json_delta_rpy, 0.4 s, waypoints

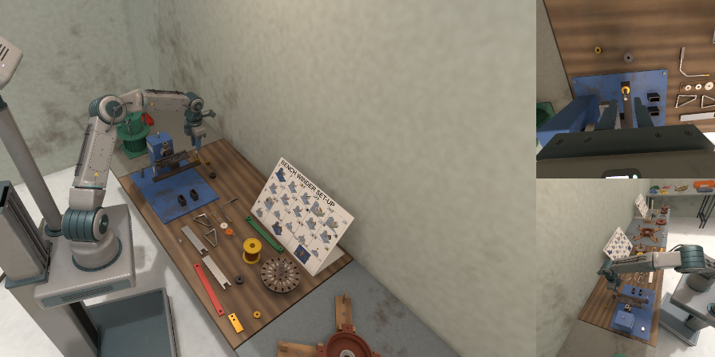R 492 408 1044, 0 0 -100, 33 -94 0, 29. Base. Camera 311 -853 2033, 30 67 -68, 94 -33 9

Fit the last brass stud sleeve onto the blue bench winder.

{"arm": {"position": {"x": 25.6, "y": 42.4, "z": 8.9}, "rotation": {"roll": -0.2, "pitch": 0.4, "yaw": 0.0}, "grip": 0.39}}
